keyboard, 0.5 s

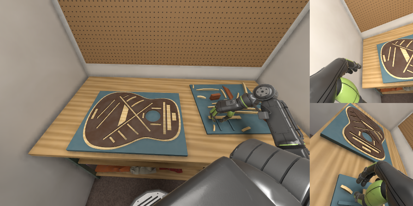R 332 497 363, 0 100 -1, -95 0 30, 19, tips 15 30 124, 23 63 125, 6 64 125, -10 41 66, -21 39 60. L -425 145 107, 16 99 4, 33 -2 -95, 96, tips 15 12 123, 21 -106 124, 4 -106 125, -13 -107 122, -28 -104 102. Base. Head -29 46. Camera 1433, 0 72 70, 100 0 0

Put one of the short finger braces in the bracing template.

R> a5 f29 s10 i1 e1 x1
